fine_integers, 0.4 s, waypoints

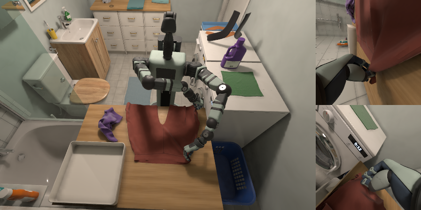R 274 269 875, 1 -1 -100, -11 99 -1, 0, tips 12 29 103, 18 39 104, 3 38 106, -11 38 102. L 671 213 861, 56 6 -83, -11 99 -1, 0, tips 15 -36 104, 17 -49 105, 3 -40 107, -10 -38 102. Base. Camera 973 63 1821, -58 -8 -81, -14 99 0
27399,26935,87481,-1740,31260,-117,0,1188,2857,10343,1793,3866,10435,316,3798,10553,-1071,3812,10173,67061,21344,86073,-1403,25389,350,0,1451,-3646,10425,1717,-4921,10516,281,-4025,10654,-1039,-3786,10215,0,0,0

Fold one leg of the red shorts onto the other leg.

27528,25334,91231,-1752,31267,-148,32,1924,6762,7846,1357,1375,8798,483,2495,9720,-1069,3800,10170,67190,20349,88348,-1409,25396,350,0,1976,-7680,7453,1655,-2366,9194,519,-2452,9687,-1039,-3779,10215,5,-8,-1
